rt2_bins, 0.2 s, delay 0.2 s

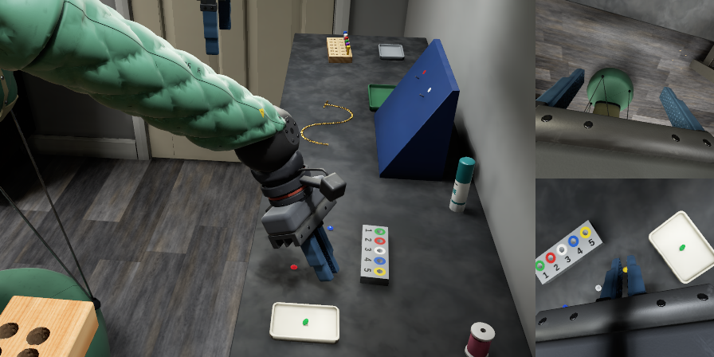R 845 -351 30, 44 -20 -88, -41 -91 0, 9. L 641 -21 246, 0 0 -100, 0 -100 0, 110. Camera 829 -963 590, -9 83 -56, 99 11 0

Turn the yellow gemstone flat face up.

0 128 129 128 140 150 114 240 128 128 128 128 128 128 0
